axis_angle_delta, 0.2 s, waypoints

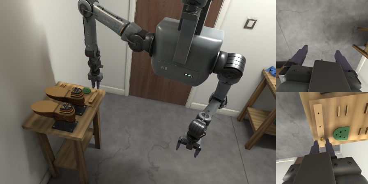R 30 -557 86, 0 0 -100, 22 -98 0, 25. L 260 188 78, 0 0 -100, 0 -100 0, 94. Base. Camera 956 88 1014, -72 -24 -65, -39 92 9

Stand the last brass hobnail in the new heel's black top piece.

right position: 0.0 0.1 -0.6
base: 0.0 0.0 0.0
